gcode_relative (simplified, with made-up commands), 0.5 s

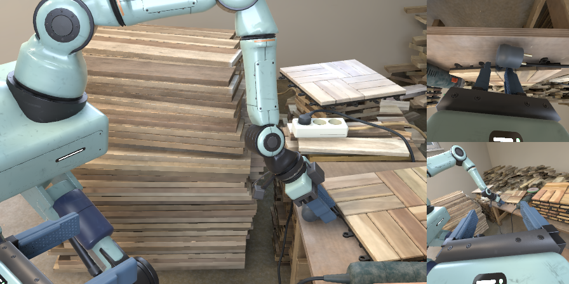R 363 -99 744, -1 100 -7, 100 0 -6, 94. L 351 475 471, 50 41 -76, -56 83 9, 32. Camera 740 -318 1112, -59 65 -49, 74 67 0

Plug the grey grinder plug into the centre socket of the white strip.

T1 G91 G1 X-1.1 Y5.9 Z-1.9 A-0.3 B0.4 C0.0 S94.0
T2 G91 G1 X-0.7 Y-0.4 Z5.9 A-0.7 B0.1 C0.5 S0.1
